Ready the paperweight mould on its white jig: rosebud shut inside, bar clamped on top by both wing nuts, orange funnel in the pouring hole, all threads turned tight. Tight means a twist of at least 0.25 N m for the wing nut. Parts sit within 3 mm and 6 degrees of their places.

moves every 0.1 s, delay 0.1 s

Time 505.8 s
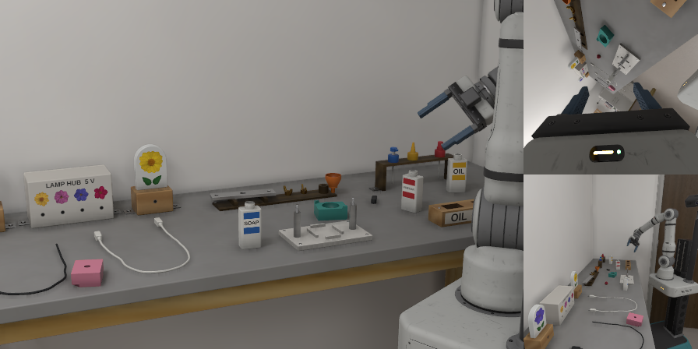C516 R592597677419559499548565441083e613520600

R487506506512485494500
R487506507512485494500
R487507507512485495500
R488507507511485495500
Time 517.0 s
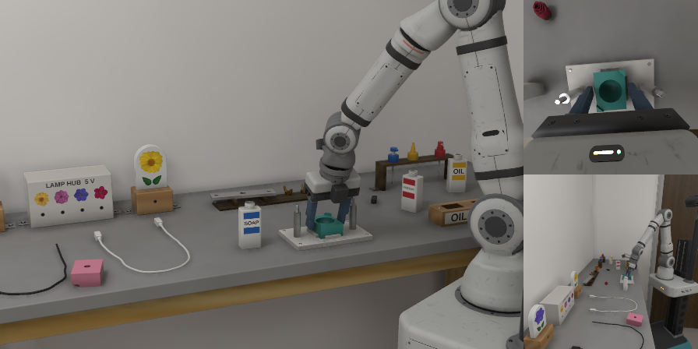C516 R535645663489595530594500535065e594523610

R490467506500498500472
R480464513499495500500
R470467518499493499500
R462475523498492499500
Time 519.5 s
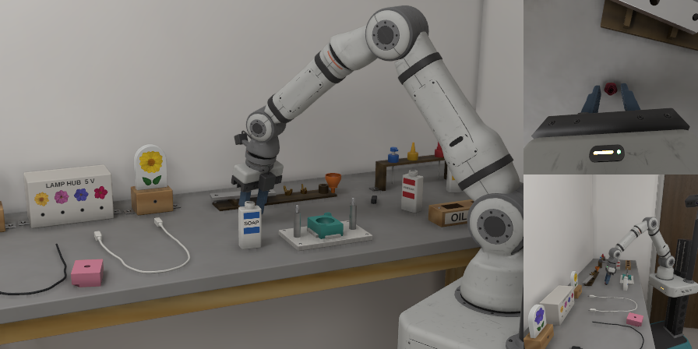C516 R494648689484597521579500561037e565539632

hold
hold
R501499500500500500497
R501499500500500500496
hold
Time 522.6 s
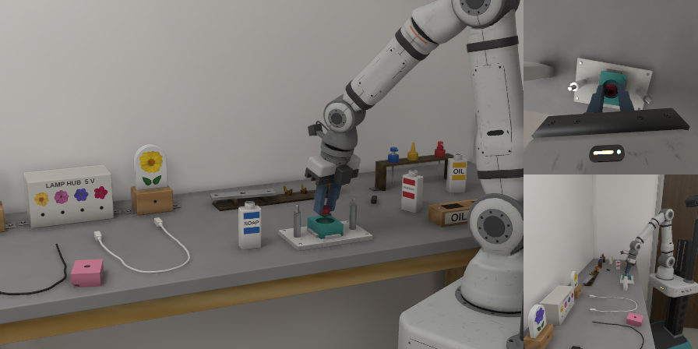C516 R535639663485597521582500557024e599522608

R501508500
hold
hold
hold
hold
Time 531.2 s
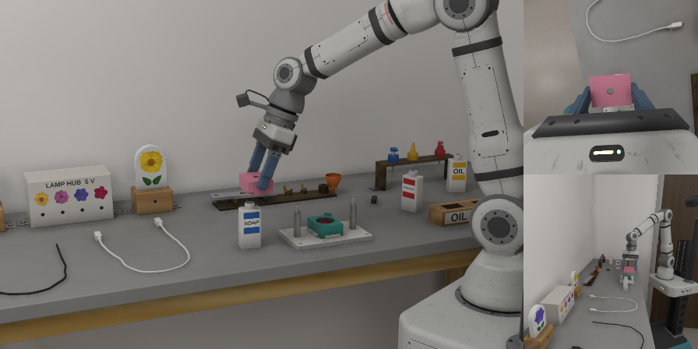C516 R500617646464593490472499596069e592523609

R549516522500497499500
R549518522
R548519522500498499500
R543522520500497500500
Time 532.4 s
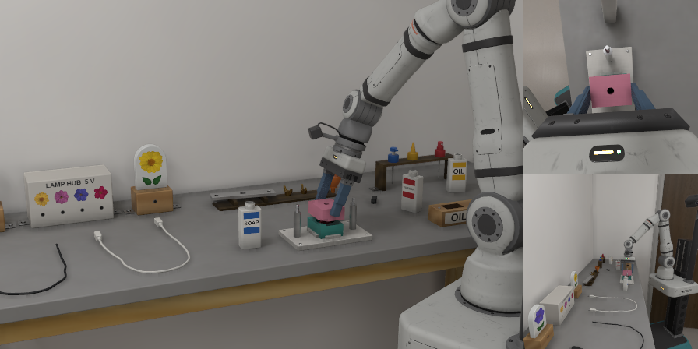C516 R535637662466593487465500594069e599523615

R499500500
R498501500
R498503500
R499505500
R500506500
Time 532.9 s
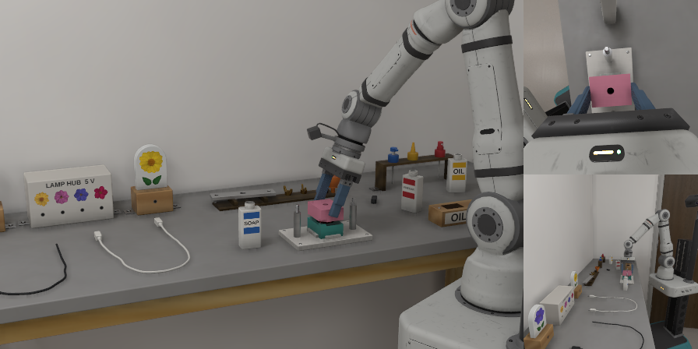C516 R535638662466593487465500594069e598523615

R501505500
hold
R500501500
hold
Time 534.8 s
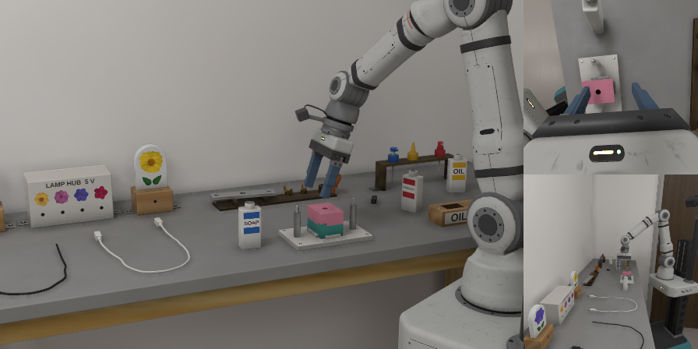C516 R529627671470595490467500594073e596523617

R469492545503503493500
R469495545503503493500
R469498545502503493500
R468502545502502493500
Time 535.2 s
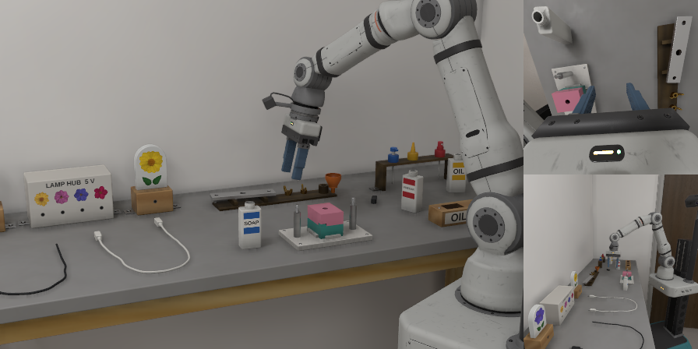C516 R516623689480598494471500596057e584530630

R468505545502502493500
R469507545503503493500
R469510545503503494500
R470513544502503494500
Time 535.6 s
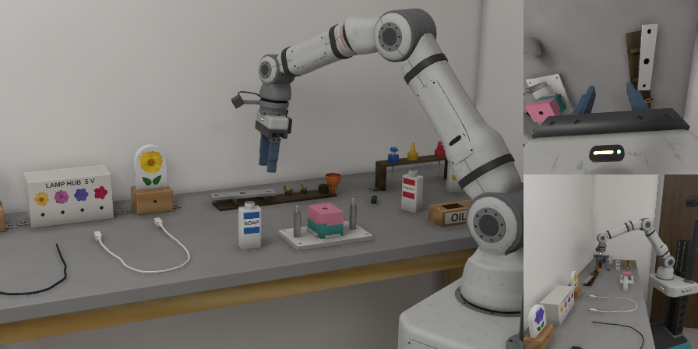C516 R503625708490599497474501597057e569543644

R473519539502502494500
R478525531502502495500
R485525520502501497500
R494520509
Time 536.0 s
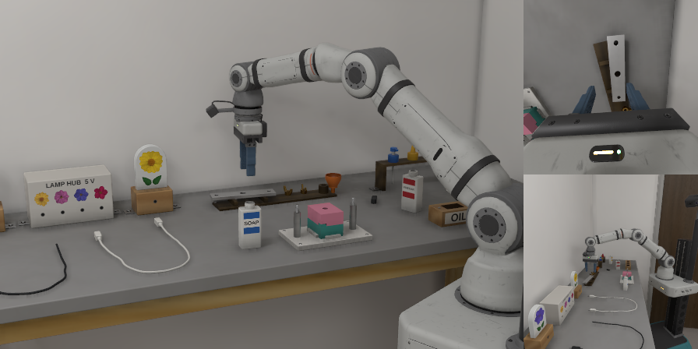C516 R491632724499600499478501597057e555564658

R499512502
hold
hold
hold
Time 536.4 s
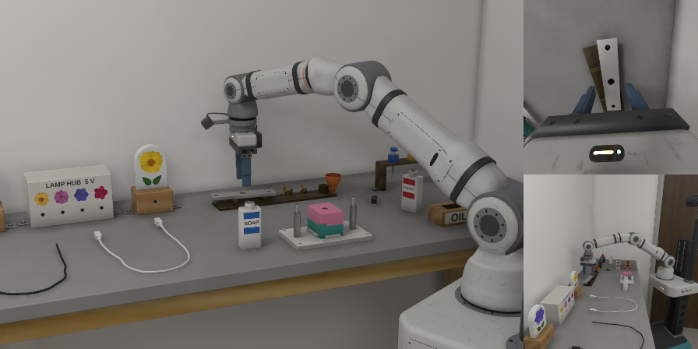C516 R490638726500600500478500598057e553569660

R500500500
hold
R500504500
R499508500
R499514500500499500500
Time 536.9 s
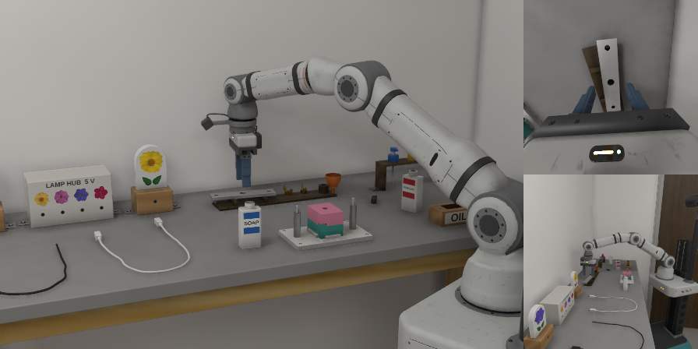C516 R490639726500600500478500598057e553569660

R499518500
R500516499
R500511499
R500505500
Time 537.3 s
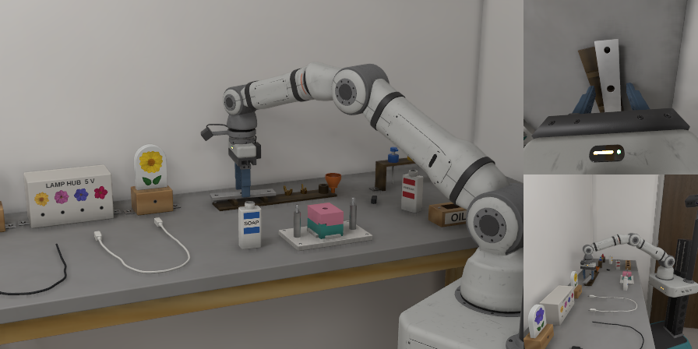C516 R489646726500600500477500597057e552571660

hold
hold
R501500500500500500460
R501500499500500500460
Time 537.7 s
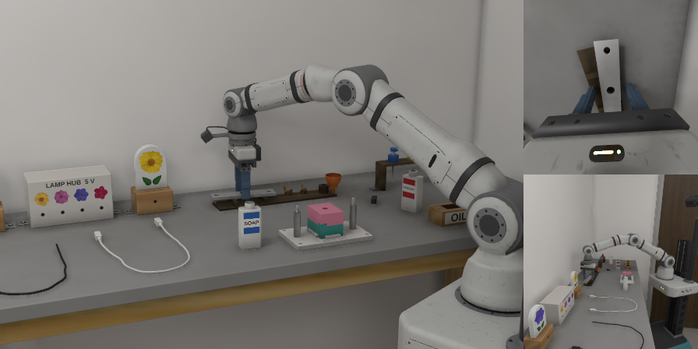C516 R489647726500600500477500597057e552571661

R500500500500500500460
R500499500500500500460
R500500500500500500460
hold
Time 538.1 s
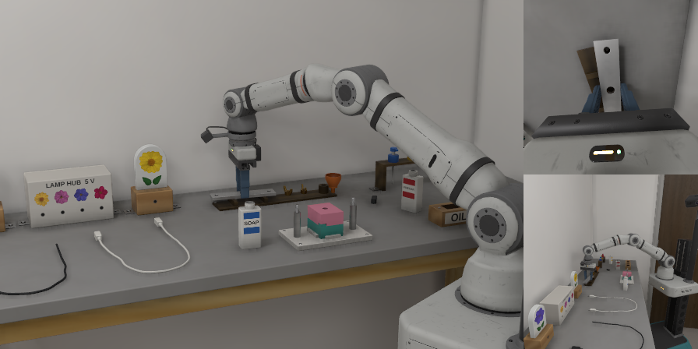C516 R489647726500600500477500597036e552571661

R500499500
R500494500
R501487498
R506476492
R511468485500499500500
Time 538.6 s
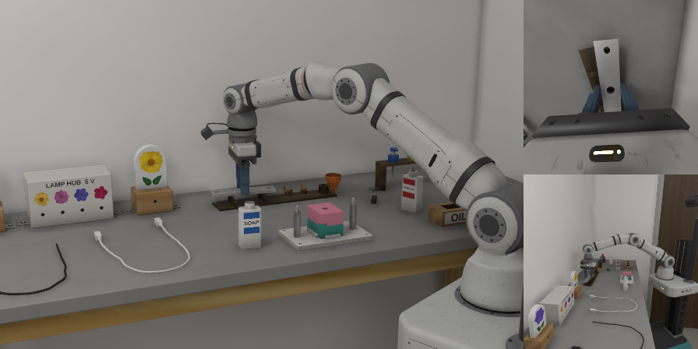C516 R489644726500600500477500597035e552570660

R518463477500498500500
R523465470499497500500
R526470465499497500500
R528475462
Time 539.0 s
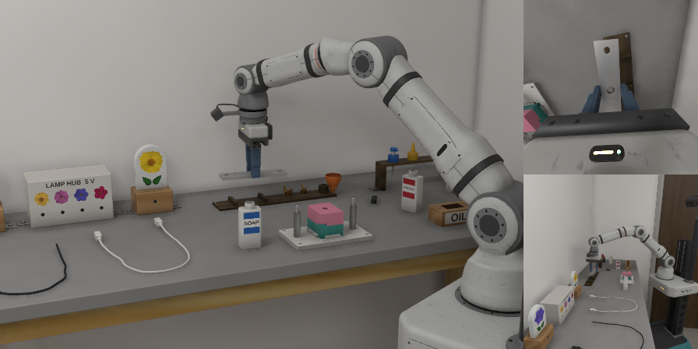C516 R497630716500600500474500597035e559555652

R530481460500498500500
R531485458500497500500
R531490457499497500500
R531494457499497500500
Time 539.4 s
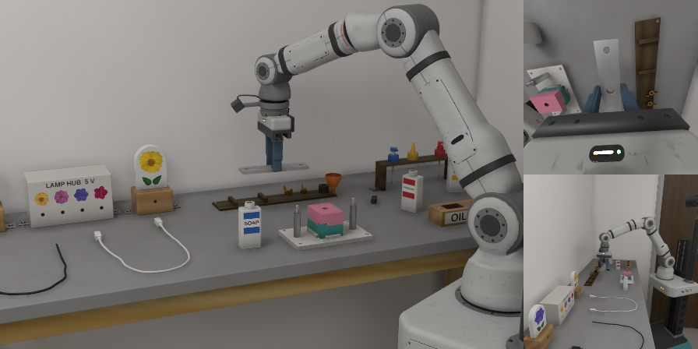C516 R510623699499600501471499596035e571539639

R532497458
R532498458499498499500
R532498457499497499500
R530500459
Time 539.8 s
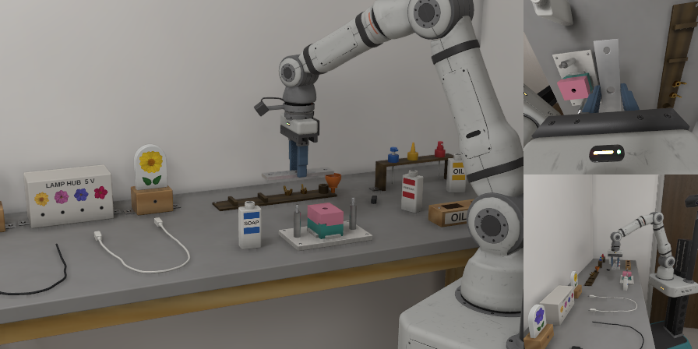C516 R523622682499600500468500595035e583528625

R526508466500498500500
R519516475
R510518487499499500500
R503514495
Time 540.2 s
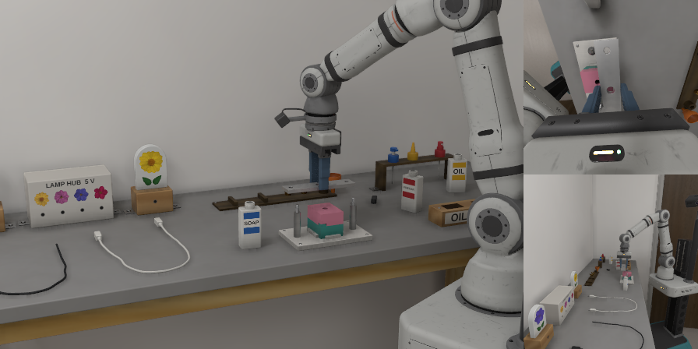C516 R533627669499600500465500594035e593524615

R501508499
R500503500
hold
hold
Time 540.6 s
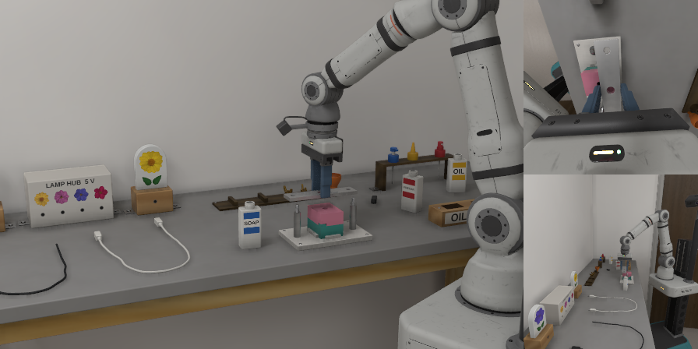C516 R533630668499600499465501594035e592524616

hold
R502500495
R504500490501500500500
R505500487
R505500488501500499500
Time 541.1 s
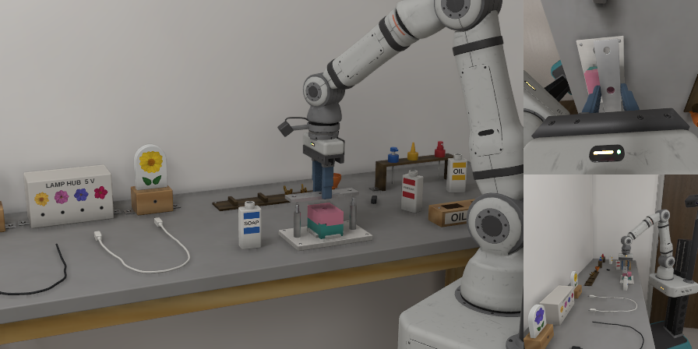C516 R534630666499600500465500594035e593523615

R503500492
R502501495
R501503497
R501505499
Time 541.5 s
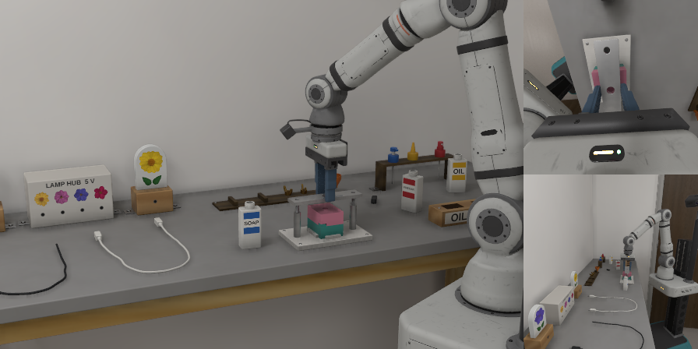C516 R535630663500600500465500594035e595523612

R500507500
R500508500
R500509500
R500508500
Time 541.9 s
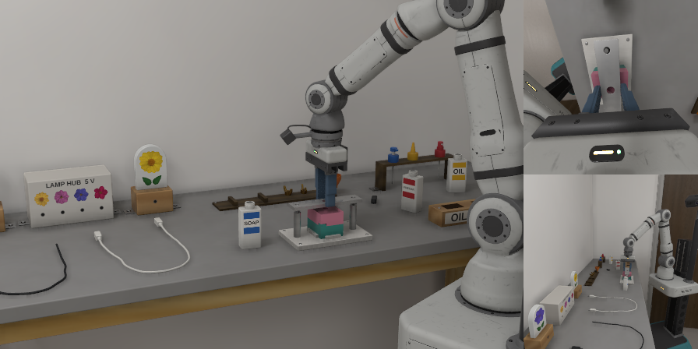C516 R535633662500600500465500594035e594523613

R500505500
hold
hold
R500500500500500500512
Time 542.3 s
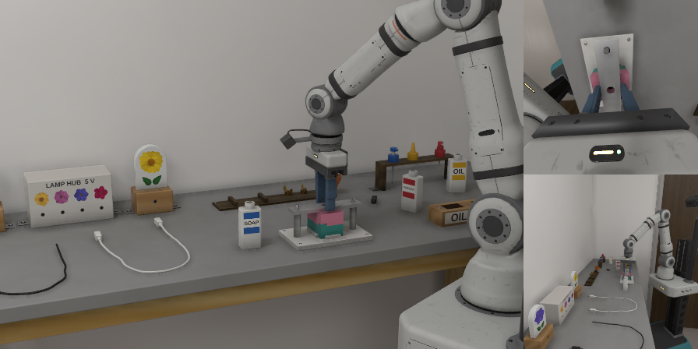C516 R535635662500600500465500594035e593523614

hold
hold
hold
R500498500
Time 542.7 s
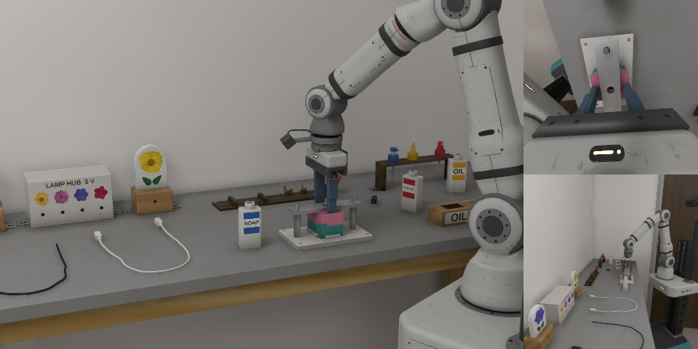C516 R535635662500600500465500594047e593523614

R500493500
R500486502500501500500
R499480509500505500500
R497478518500510500485
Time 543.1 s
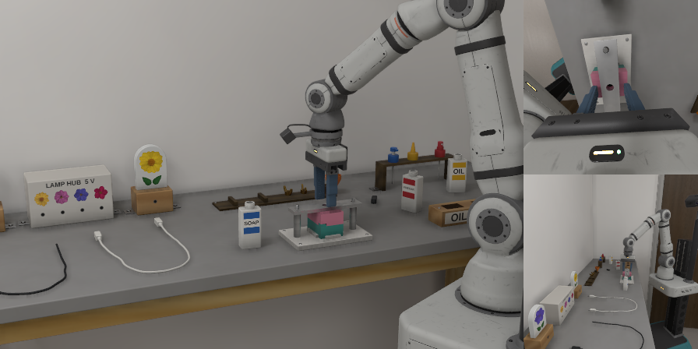C516 R535631663500600500466500594047e594523613

R494485527500515500500
R492495533500518500500
R492500537500520500500
R492501537500520500500
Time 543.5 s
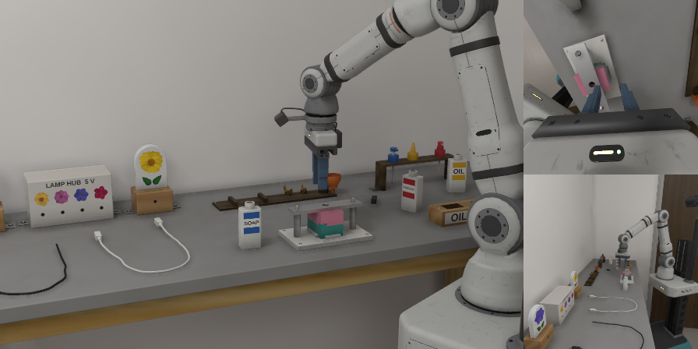C516 R533626674500600500488500599032e592524617

R492500537500520500500
R492500536500520500500
R492500537501520500500
R492501536501520500500
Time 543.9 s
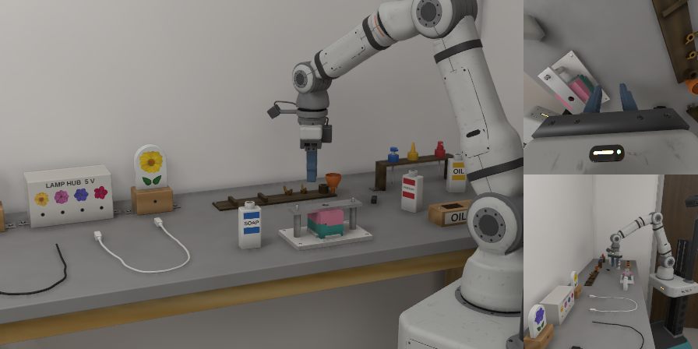C516 R529626690500600499517501599032e585528627

R492501536501520500500
R492501536500520500500
R493502536500520501500
R493503536501520501500
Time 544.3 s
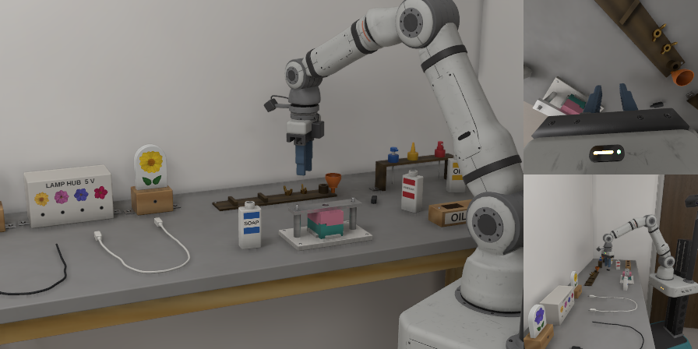C516 R526627705501600499544500590032e580534637

R493504536501520500500
R492505536500520500500
R492507535500520500500
R492508535501520500500
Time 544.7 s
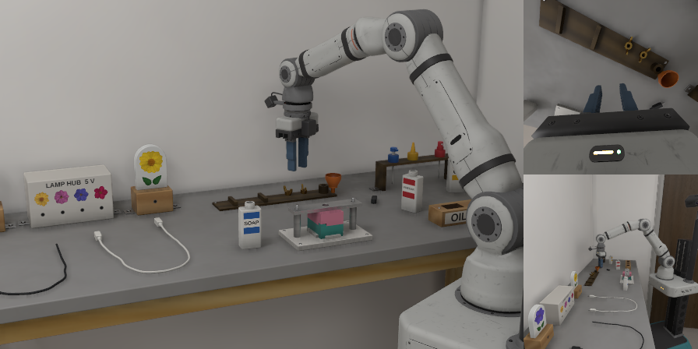C516 R522628720500600499568500573032e575542648

R492509535501520500500
R493512534501519500500
R494518530500517500500
R495523523500513501500
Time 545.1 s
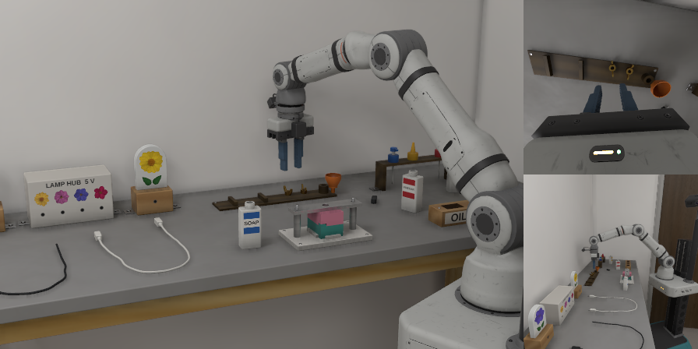C516 R519633734501600500586500552032e570553658

R497522513500508501500
R499517504501503500500
R500509500
hold
